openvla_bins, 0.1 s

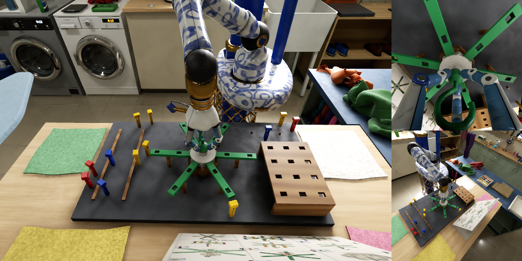R 21 41 669, 4 73 68, 78 -45 44, 23, tips 0 -20 147, 15 8 146, -18 11 147. Base. Camera 614, -1 -73 -69

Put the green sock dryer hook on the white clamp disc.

129 127 128 128 158 156 15 128 128 128 128 128 128 128 128 128 128 128 128
